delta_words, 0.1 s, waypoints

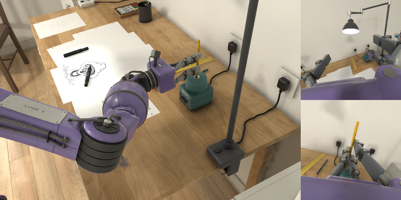R 108 569 798, 87 0 49, 49 0 -87, 7. L -415 235 870, 98 7 19, 20 -2 -98, 128. Camera 768, -5 68 73, 100 8 0

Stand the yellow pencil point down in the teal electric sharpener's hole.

R down 10 tipaway 0 close 7 L right 0
